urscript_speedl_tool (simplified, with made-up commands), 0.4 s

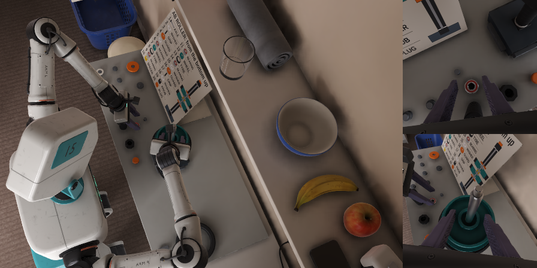R 62 1342 558, 8 79 61, 99 0 -13, 61. L -85 1518 701, 37 93 3, 8 0 -100, 53. Base. Camera 1586, 12 91 39, 99 -13 0

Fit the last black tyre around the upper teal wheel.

right: speedl(in_tool([-0.096, 0.022, -0.134, 0.01, 0.01, -0.03]), a=5)
right: rq_move(186)
left: speedl(in_tool([0.000, 0.000, 0.000, 0.00, 0.00, 0.00]), a=5)
left: rq_move(150)
set_base([0.000, 0.000, 0.000])
